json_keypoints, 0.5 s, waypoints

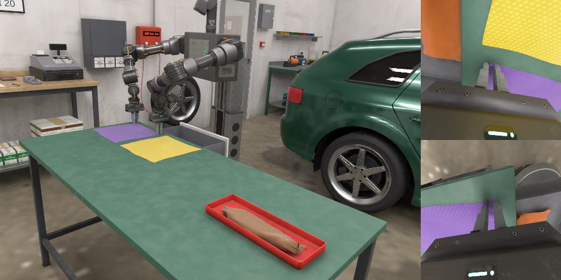R 450 -228 814, 0 5 -100, -99 -16 0, 13. L 417 40 814, 1 -5 -100, 99 16 0, 12. Base. Camera 1237 1725 1389, -55 -77 -31, -82 57 5
{"right": {"points": [450.9, -234.3, 933.8, 466.7, -225.4, 814.0, 434.1, -230.7, 813.9]}, "left": {"points": [415.4, 46.2, 933.7, 432.3, 42.7, 813.9, 401.0, 37.8, 813.8]}, "base": [0.0, 0.0, 0.000]}

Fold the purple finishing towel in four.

{"right": {"points": [455.0, -234.6, 931.6, 469.1, -225.9, 811.7, 438.3, -230.6, 811.8]}, "left": {"points": [418.1, 47.1, 931.6, 432.9, 43.2, 811.8, 406.0, 39.0, 811.7]}, "base": [0.3, 0.0, 0.000]}
